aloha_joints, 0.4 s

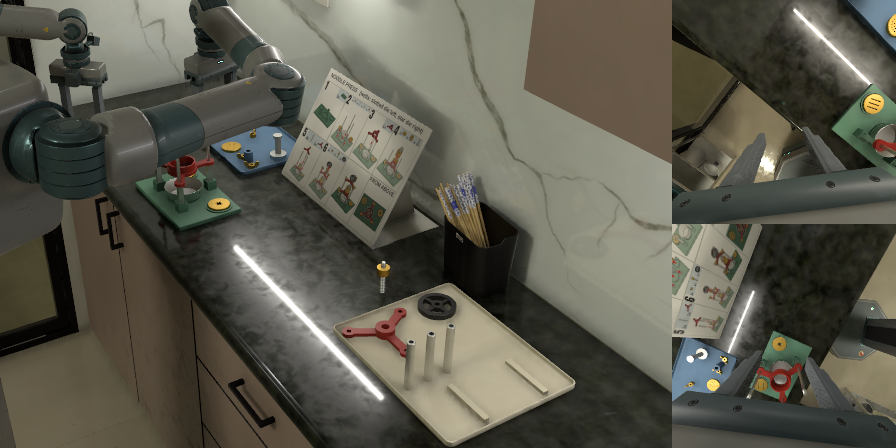R joints 87 10 -78 82 84 -100 164, 639 29 252, 1 1 -100, -100 3 -1, 79. L joints 88 64 -98 101 -93 80 -113, 577 440 140, 0 0 -100, 50 -87 0, 67. Torso joints 770. Base. Camera -674 -1359 1140, 67 53 -52, 63 -78 1
[1.537, 1.117, -1.711, 1.756, -1.626, 1.404, -1.974, 0.52, 1.512, 0.167, -1.359, 1.438, 1.474, -1.752, 2.858, 0.61, 0.770, 0.000, 0.000, 0.000]

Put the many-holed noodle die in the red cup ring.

[1.537, 1.118, -1.711, 1.756, -1.626, 1.404, -1.975, 0.52, 1.442, 0.414, -1.373, 1.601, 1.453, -1.716, 2.769, 0.61, 0.770, 0.000, 0.000, 0.000]
